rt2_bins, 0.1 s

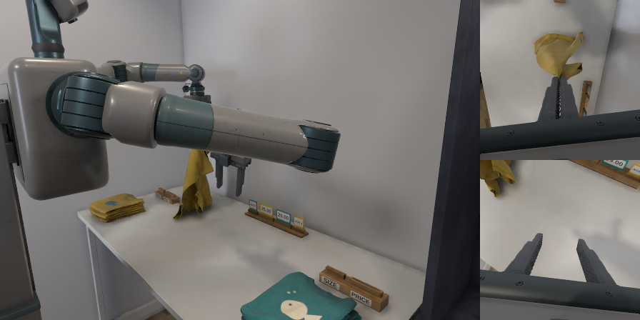R 532 -64 250, 19 34 -92, 35 -90 -25, 67. L 664 298 397, 0 0 -100, 98 20 0, 3. Base. Camera -114 -859 582, 64 73 -22, 75 -66 -2

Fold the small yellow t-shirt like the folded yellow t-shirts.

0 129 127 130 137 124 122 116 127 126 139 128 129 127 245 128 128 128
